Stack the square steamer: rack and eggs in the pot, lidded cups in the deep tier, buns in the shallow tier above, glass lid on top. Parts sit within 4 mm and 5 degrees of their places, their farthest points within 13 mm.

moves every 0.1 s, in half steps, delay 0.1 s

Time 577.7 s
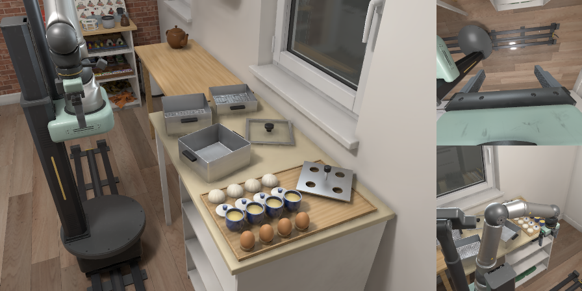C534 R398634488500600500538500407110e369543568

hold
B500497500
B500490500
B500480500
B500470500
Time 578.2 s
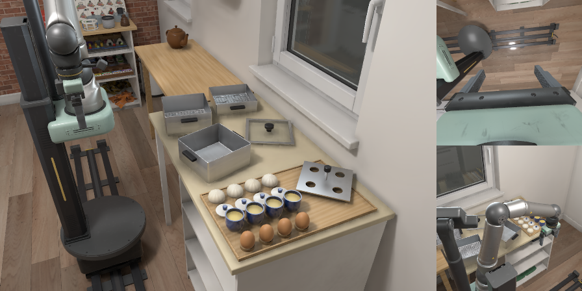C534 R399634486500600500538500407110e370543566

B501461500
B501454500
B500447500
B500442499
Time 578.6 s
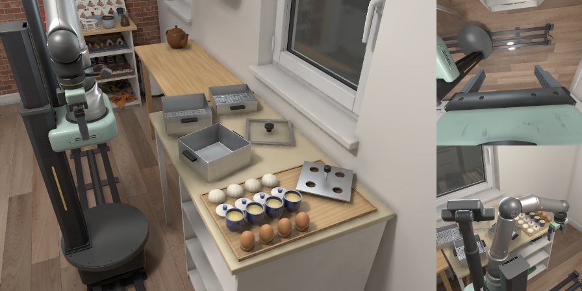C534 R407634466500600500538500407110e378543545

B501438499
B501435500
B501433500
B501433500
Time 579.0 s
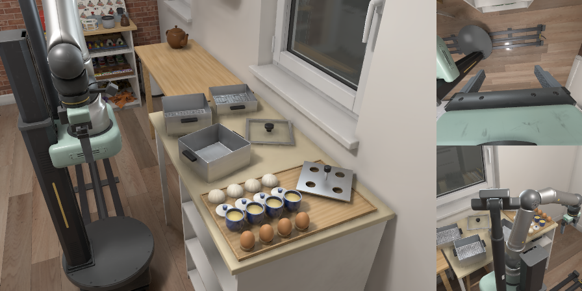C534 R418634439500600500538500407110e390543519

B500436500
B501439500
B501444499
B500449499
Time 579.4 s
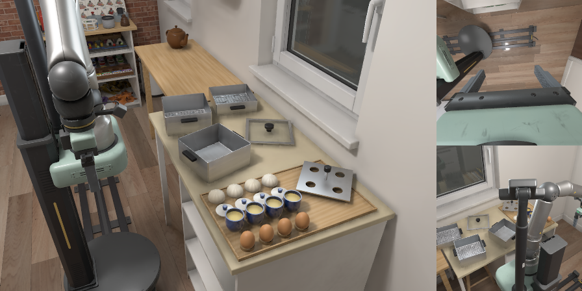C534 R429634414500600500538500407110e400543493

B501456500
B501464500
B500474500
B500483500
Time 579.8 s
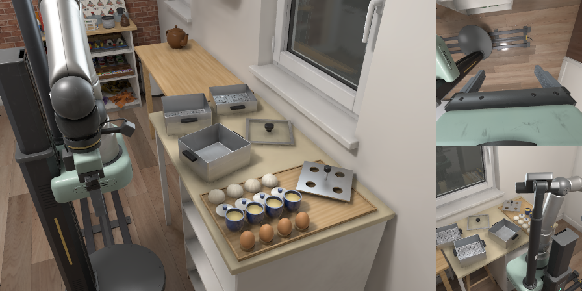C534 R435634398500600500537500407110e407543478

B500492500
hold
hold
hold
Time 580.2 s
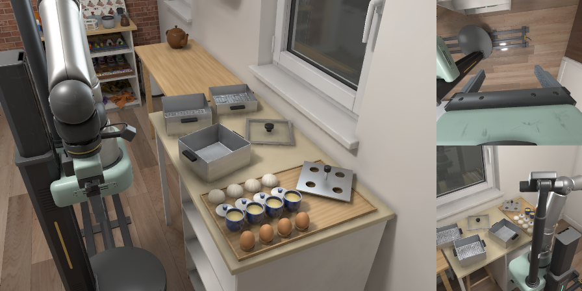C534 R436634397500600500538500407110e408543476

hold
R523506516500500500460
R550512534500500500460
R572518549501502498460
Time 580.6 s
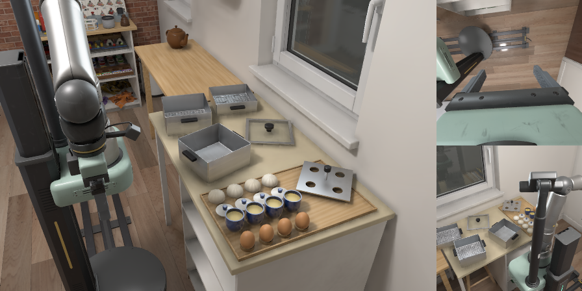C534 R440635399500600500537500407090e408543476

R581522556502504496471
R589524560500504496500
R589522560500506496500
R590522561503506495500
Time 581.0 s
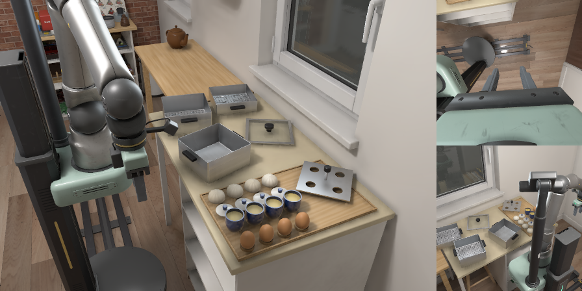C534 R460641413503600500534500406046e411543479

R590524561501506494500
R589524560501506494500
R589522560503506495500
R591522559503506495500
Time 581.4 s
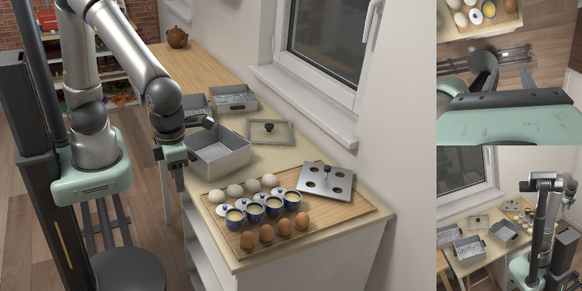C534 R478645425506600501530499405046e415543479

R590522561501506494500
R589522560502506492500
R589524560502506492500
R590524561501506494500e542516487
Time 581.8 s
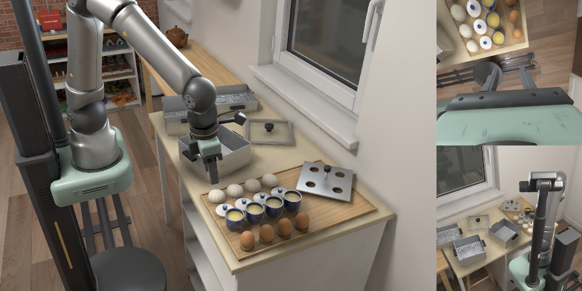C534 R500651440511599502525499403046e426546477

R590522561501506494500
R589522560501506494500
R589522560501506494500
R589522560501506494500
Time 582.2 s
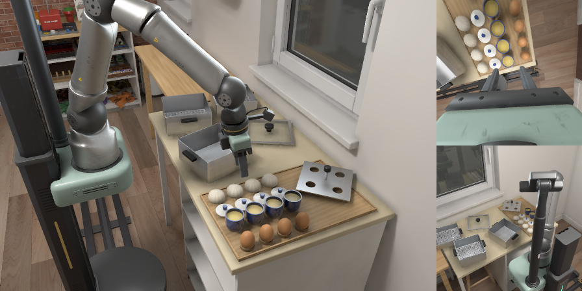C534 R520656454516599502520499402046e437551476

R589524560501506494500
R590524561501506494500
R590522561503506495500
R589522560501506494500
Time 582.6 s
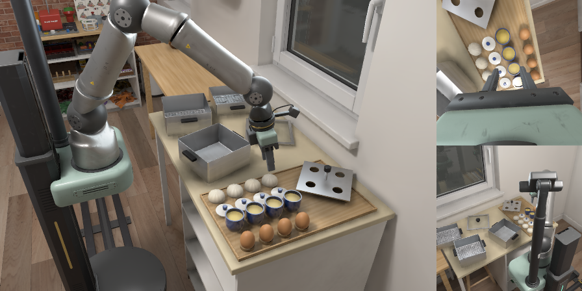C534 R540661468519598502515499401046e452558478

R589522560501506494500
R589522560502506492500
R589524558502506492500
R590522561501506494500
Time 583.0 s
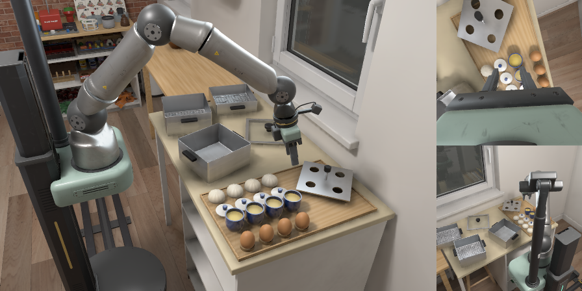C534 R558666480524597502511499401046e462565482

R589522560501506494500
R589522558501506494500
R589524560501504494500
R583526557500504496500
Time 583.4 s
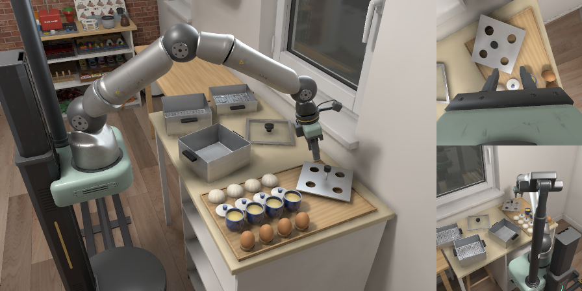C534 R578671493527596502507500400046e476579489

R575528551500504496500
R557530538
R538528523501500498500
R518518509
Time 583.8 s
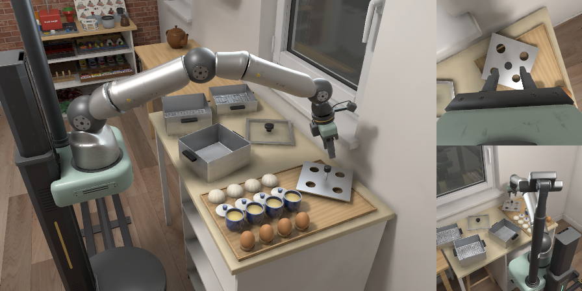C534 R592677503529596501504500400046e487598497

R504506504
hold
R500500500
R501504498
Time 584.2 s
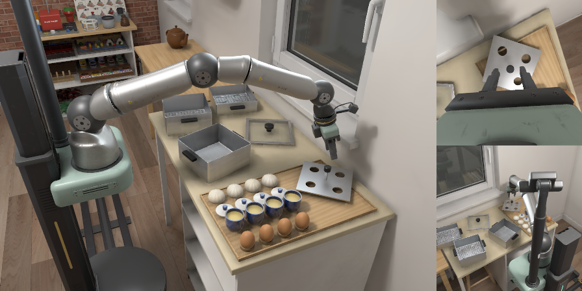C534 R594679504529596501505500400046e489602498

R501524498
R500546500
R500566500
R500568500
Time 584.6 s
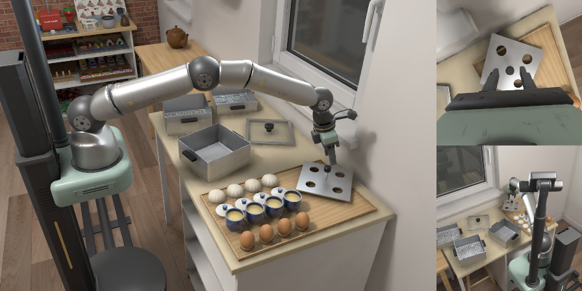C534 R594688504529596501505500400046e490606498

R500558500
R500540500
R498522499
hold
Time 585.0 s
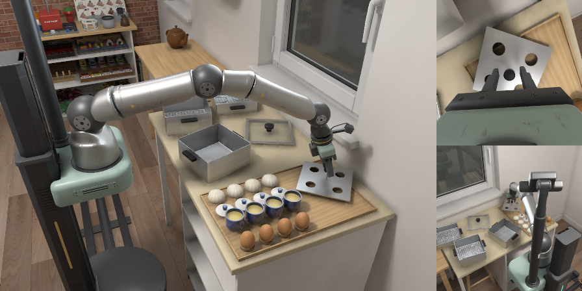C534 R594698504529596501505500400046e491611498

R500500500
hold
R500500500500500500460
R500500500500500500460
R500500500500500500460
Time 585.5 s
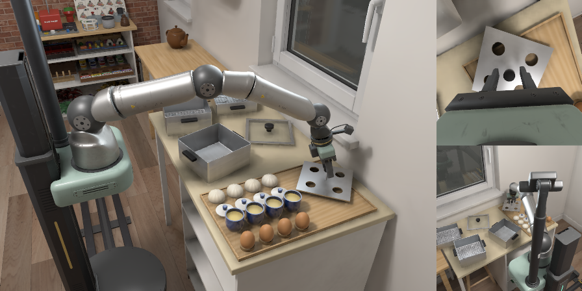C534 R594698504529596501505500400026e491611498

R500500500500500500490
R500496500500500500490
R500478500500500500490
R496456500
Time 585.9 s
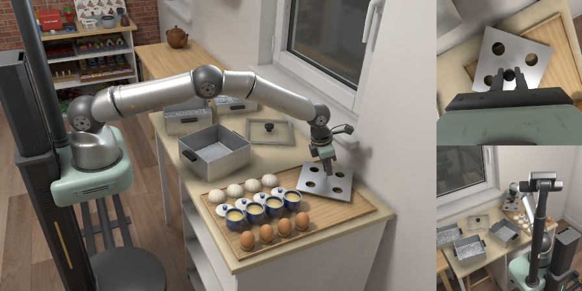C534 R594696504529596501505500400023e491610498

R479434503
R459424506500502500500
R436432513500506500500
R419452520500512500500
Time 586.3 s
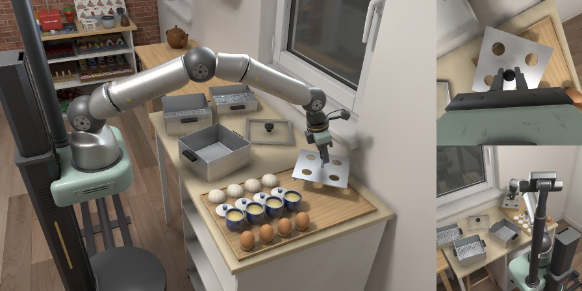C534 R587683505530595501503500400023e487597498

R411462527500516500500e441406520
R409466530499518502500
R411468536499520502500
R413470539500522500500
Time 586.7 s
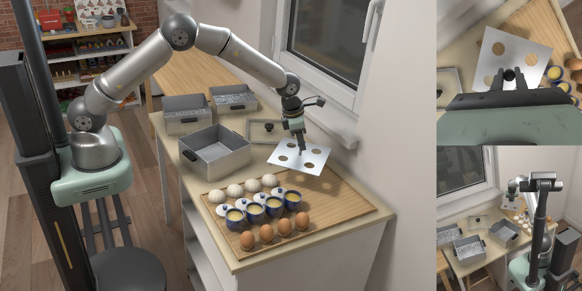C534 R565674512530595496489500401023e470572504

R412474541502522501500
R411478540501522503500
R411480540499520502500
R409484539500518500500
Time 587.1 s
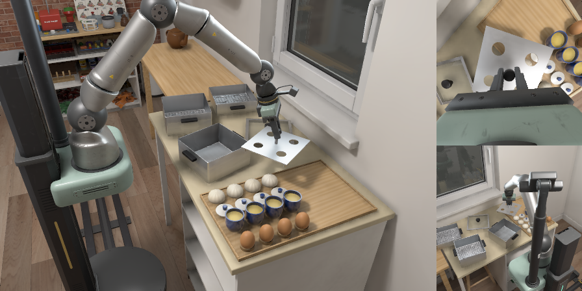C534 R545669521529595492472500404023e455560513

R408486537500516500500
R408488537499514502500
R406490536499512502500
R407492534499512502500
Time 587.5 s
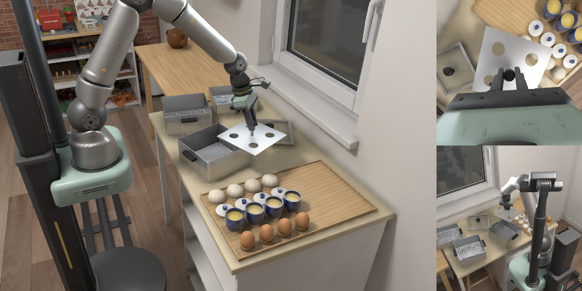C534 R527666528528595489463500407023e444554517

R405496533500512500500
R407500534500514500500
R412506532499512502500
R423516529499508502500
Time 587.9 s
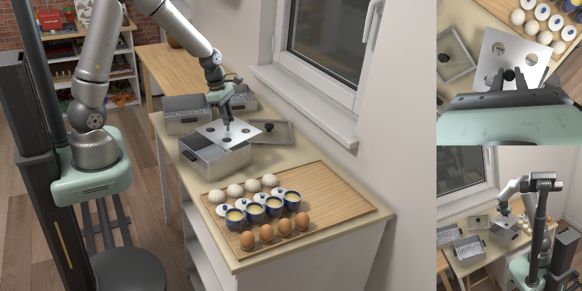C534 R504666536526595486453500412023e428548519

R445526520502506501500
R467528513
R487518504
R496506500
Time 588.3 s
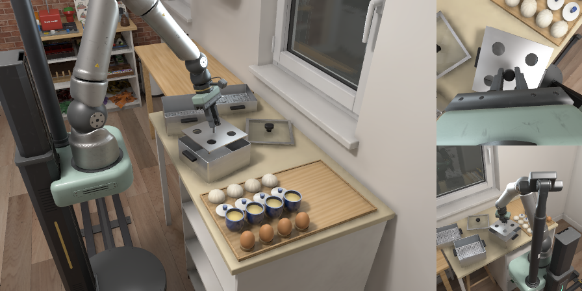C534 R495672539526596486451501413023e426548521

R500500500
hold
hold
hold
R501518498
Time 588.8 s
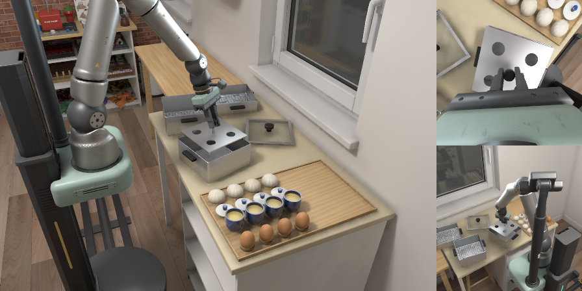C534 R495672539526596486451501413023e426548522

R501538498498500499500
R503556499
R500568500
R500568500
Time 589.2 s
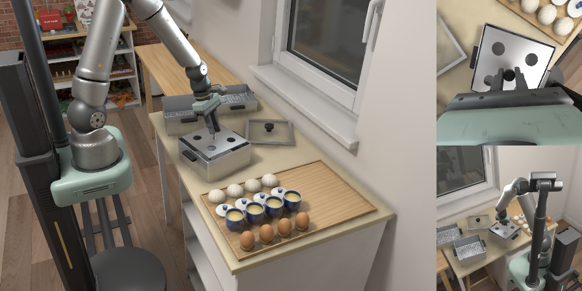C534 R495682539526595485450500413023e432553530

R499560502
R498550499
R498540499
R500528500
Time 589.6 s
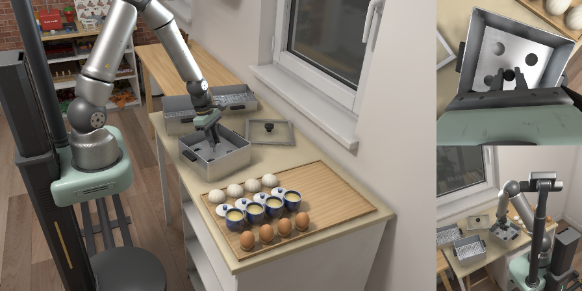C534 R495693539526595485451500413023e437558537

R499520502
R499510502
R500502500
hold
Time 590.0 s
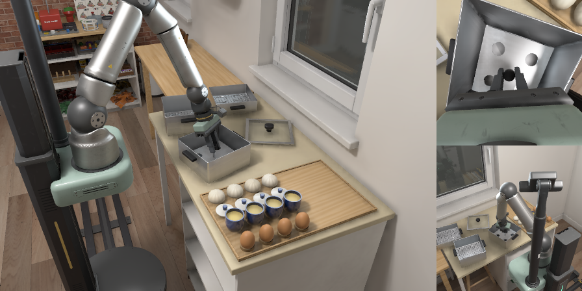C534 R495698539526595485451500413023e440562540

hold
R500500500500500500536
hold
hold
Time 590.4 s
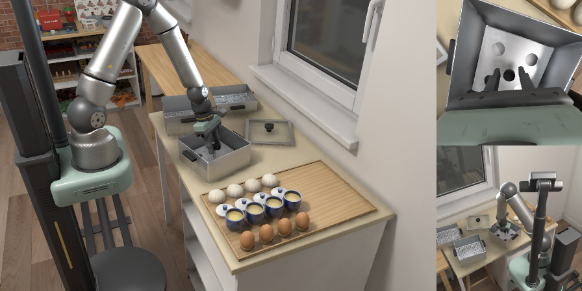C534 R495698539526595485451500413060e440562540

hold
R500496500
R500474500
R503450495
R518436473
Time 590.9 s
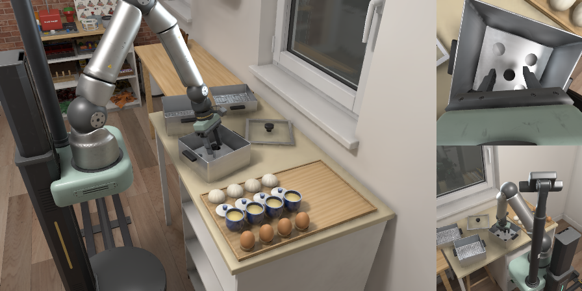C534 R496694539526595485451500413059e437558536

R538438452501498503500
R551454434502496505500
R557474426503494508500
R559490422503492508500
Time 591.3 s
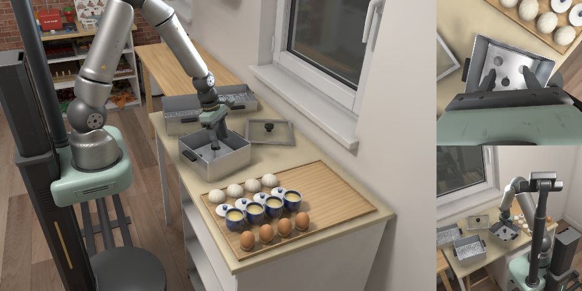C534 R504683527524596487452500412059e440553520

R561498419503492508500
R560502420503494508500e552514432
R560506420504494509500e550520431
R561508419505492507500e547524436
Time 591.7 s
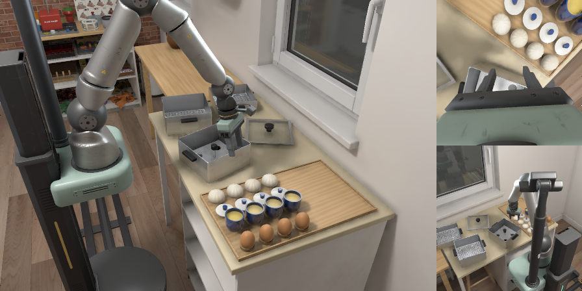C534 R518682510518598490457499410059e451556505

R562508421504492506500e546528440
R560508420503494508500
R558508419503494508500
R560508420504492506500
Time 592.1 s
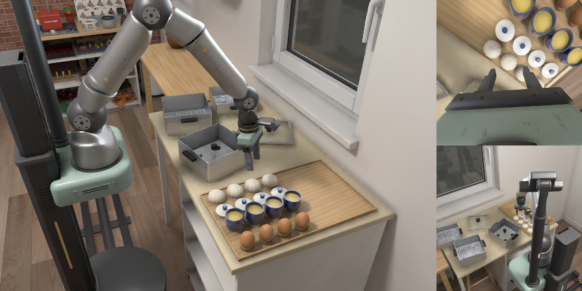C534 R531684492512599494462499407059e461563492

R561508419504492506500
R560508420503494508500
R560506420503494508500
R560508420504492506500
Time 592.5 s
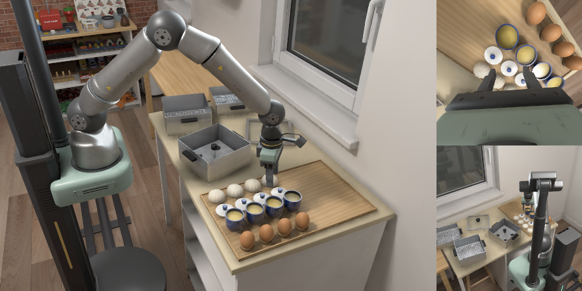C534 R545686474506600497468499405059e471574480

R560510420504492506500
R557512426502494505500
R551514434500496504500
R538518450501498503500
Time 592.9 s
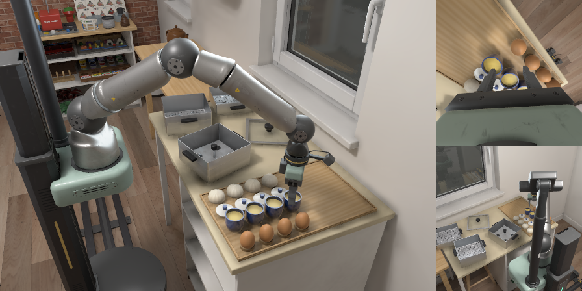C534 R556688459501600500473500404059e477586473

R525522468
R513516484
hold
hold
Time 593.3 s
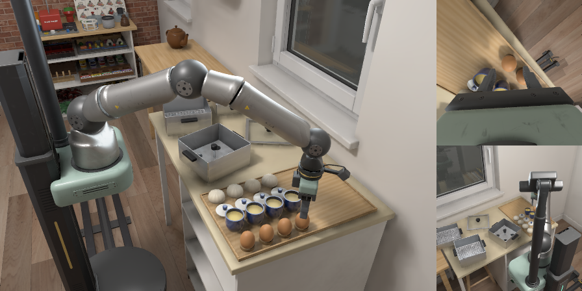C534 R563692451500600500474500404059e482596469

hold
hold
hold
R499518502
R497538501
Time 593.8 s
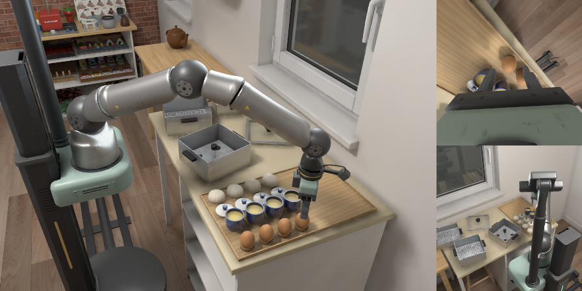C534 R563692451500600500473500404059e482596469

R497550501
R497550501
R499542502
R500530500
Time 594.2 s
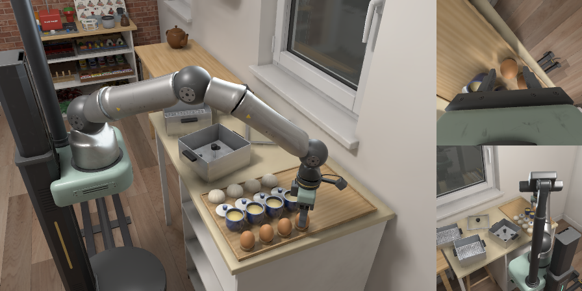C534 R562703451500600500474500404059e484602469

R500514500
hold
R500500500
hold
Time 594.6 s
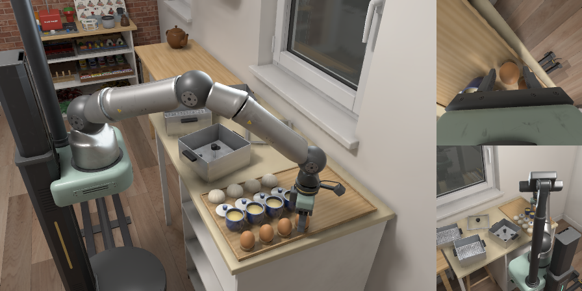C534 R562706452500600500474500404059e485603468

R500500500500500500478
hold
hold
hold
R500496500
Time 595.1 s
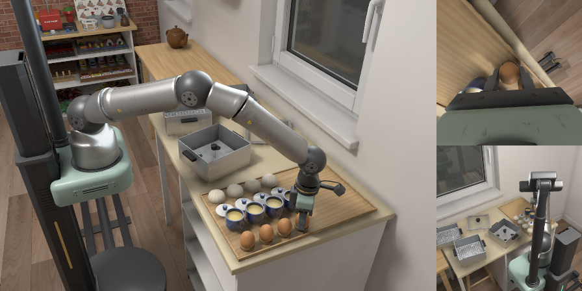C534 R562706451500600500473500404042e485603468

R500478500
R496454503
R485432517
R470422532e465424512
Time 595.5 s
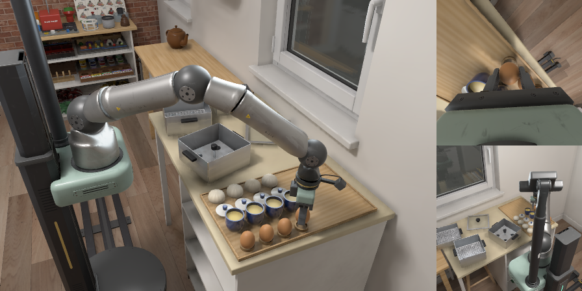C534 R561699452500600500473500404042e483600469

R454430548
R441446560
R433462572
R429474574
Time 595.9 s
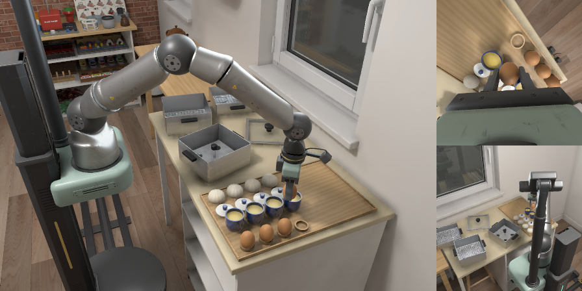C534 R548684466501600500473500404042e472577476

R429482574
R428488576
R427492575
R428494576
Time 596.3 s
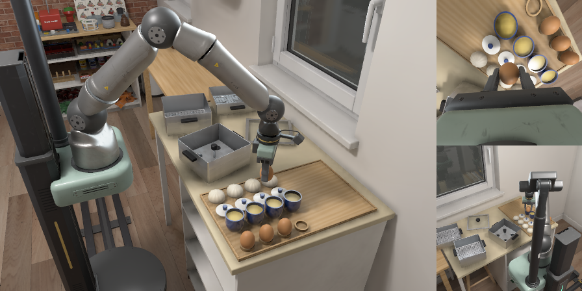C534 R532681483500600500473500404042e462565484

R428494576
R427494575
R427494575
R428494576
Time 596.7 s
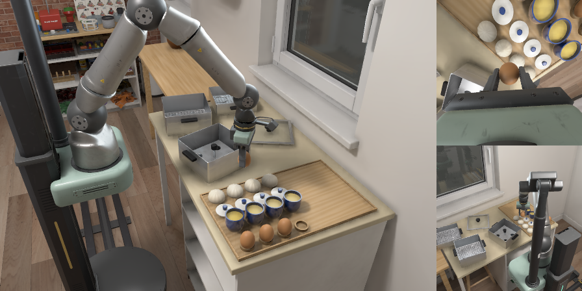C534 R516680499500600500473500404042e452557493

R428496576
R429496574
R433498572
R438502565
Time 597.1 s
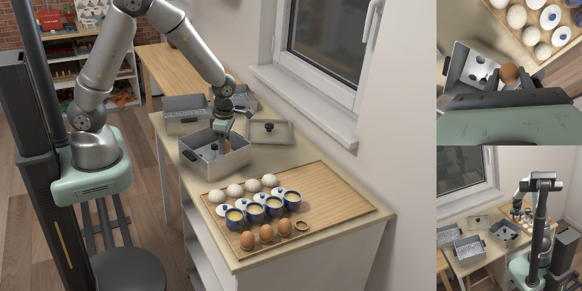C534 R502679514500600500473500404042e445552498

R453512550e487494513
R468518533
R486514515
R496504504
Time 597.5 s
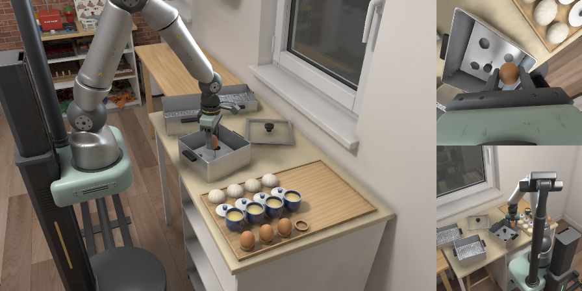C534 R492682524500600500473500404042e442551503

hold
hold
R502522501
R500546500
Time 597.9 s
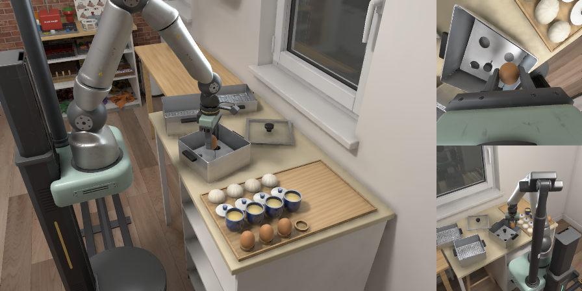C534 R492684524500600500473500404042e444552503

R500562500
R500568500
R500564500
R500552500
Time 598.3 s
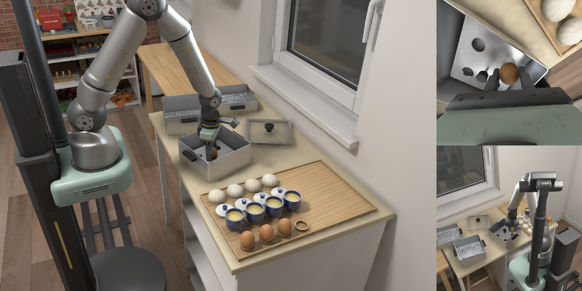C534 R492698524500600500473500404042e455559507

R500538500
R500526500
R500512500
hold
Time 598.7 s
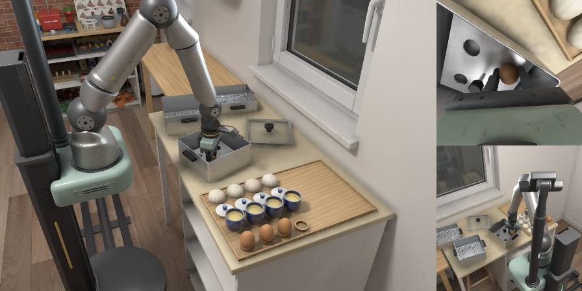C534 R492705524500600500473500404042e459563509

hold
R500500500500500500517
hold
hold
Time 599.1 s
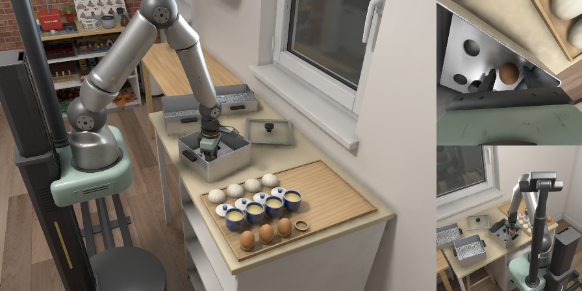C534 R492705524500600500473500404059e459563509

hold
R500494500
R500472500
R500444500
R502420496
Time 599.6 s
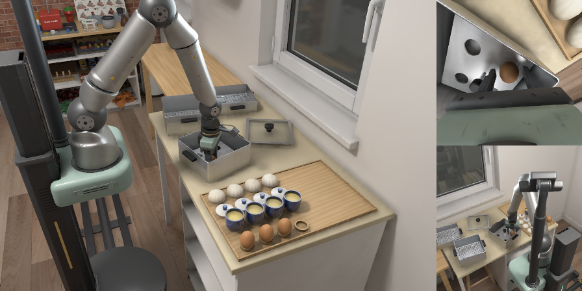C534 R492700524500600500474500404059e454559507

R508408488
R525420463
R544444439
R555474420
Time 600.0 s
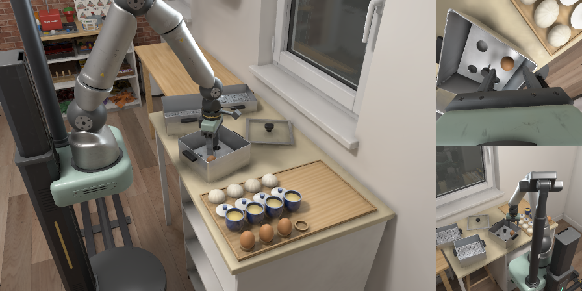C534 R496682518500600500474500404059e444552500

R559496413
R562508412
R562510412
R562512412e539528453
